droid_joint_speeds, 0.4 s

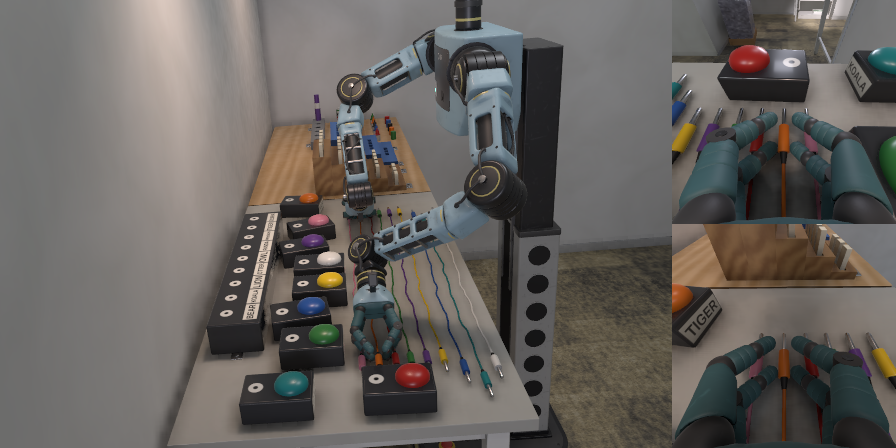R joints 73 1 -138 81 78 -99 -87, 339 -216 27, 0 -85 -53, -100 0 0, 15, tips 19 -16 131, 19 15 131, -19 15 131, -19 -15 131. L joints 0 53 -36 92 -4 -95 -143, 337 536 28, 0 85 -53, 100 0 0, 14, tips 19 16 131, 19 -14 131, -19 -15 131, -19 14 131. Torso joints 842. Base. Camera 374 1531 705, 2 -92 -38, -100 1 -8

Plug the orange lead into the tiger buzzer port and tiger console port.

[0.00, 0.00, 0.00, 0.00, 0.00, 0.00, 0.00, 0.95, 0.000, 0.014, 0.000, 0.000, -0.014, -0.002, 0.000, -0.013, -0.002, 0.000, 0.013, -0.002, 0.00, 0.00, 0.00, 0.00, 0.00, 0.00, 0.00, 0.95, 0.000, -0.013, 0.000, 0.000, 0.014, -0.001, 0.000, 0.014, -0.001, 0.000, -0.013, -0.002, 0.000, 0.000, 0.000, 0.000]
